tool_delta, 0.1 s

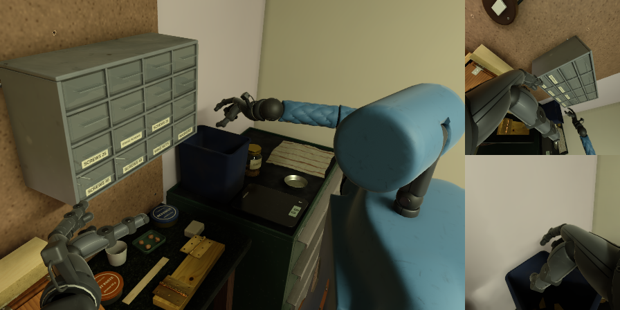R -18 488 1213, -78 62 10, -4 -22 97, 43, tips 17 6 120, 27 88 122, 6 44 74, -13 40 66. L -166 358 458, 43 -4 90, 87 -26 -43, 96, tips 17 13 122, 29 -106 124, 6 -107 125, -18 -107 121. Camera 780, 3 46 89, 100 -6 0

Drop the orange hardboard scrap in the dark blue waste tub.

R528497468500500500501t500499501i500501501m500500500r500500500 L500500500500500500500
